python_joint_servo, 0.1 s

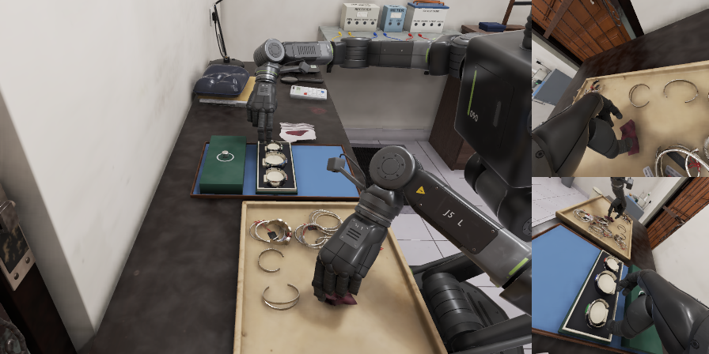R joints 86 42 -73 73 112 -71 -56, 583 -173 74, 0 8 -100, 15 99 8, 55, tips 14 11 124, 25 81 126, 6 82 126, -10 42 58, -22 42 53. L joints 59 60 -52 123 37 -104 90, 473 330 42, 0 0 -100, -72 -69 0, 25, tips 15 -19 125, 15 -75 126, 6 -44 74, -10 -41 64, -21 -39 58. Torso joints 186. Base. Camera 600 750 543, -2 -83 -55, -100 0 2
right.servo_j([1.510, 0.724, -1.274, 1.276, 1.959, -1.231, -0.979])
right.gripper.move(0.055)
right.move_thumb(0.014, 0.011, 0.124)
right.move_index(0.025, 0.081, 0.126)
right.move_middle(0.006, 0.082, 0.126)
right.move_ring(-0.010, 0.042, 0.058)
right.move_little(-0.022, 0.042, 0.053)
left.servo_j([1.029, 1.055, -0.907, 2.146, 0.653, -1.815, 1.567])
left.gripper.move(0.025)
left.move_thumb(0.015, -0.019, 0.125)
left.move_index(0.015, -0.075, 0.126)
left.move_middle(0.006, -0.044, 0.074)
left.move_ring(-0.010, -0.041, 0.064)
left.move_little(-0.021, -0.039, 0.058)
torso.move(0.186)
base.move(0.000, 0.000, 0.000)

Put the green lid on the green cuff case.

right.servo_j([1.570, 0.624, -1.314, 1.186, 1.863, -1.150, -0.771])
right.move_thumb(0.015, 0.011, 0.124)
right.move_index(0.024, 0.081, 0.126)
right.move_middle(0.007, 0.082, 0.126)
right.move_ring(-0.010, 0.041, 0.065)
right.move_little(-0.021, 0.040, 0.058)
left.servo_j([1.095, 1.048, -0.867, 2.155, 0.714, -1.886, 1.535])
left.move_index(0.015, -0.074, 0.126)
left.move_middle(0.006, -0.044, 0.073)
left.move_ring(-0.010, -0.042, 0.064)
left.move_little(-0.021, -0.039, 0.060)
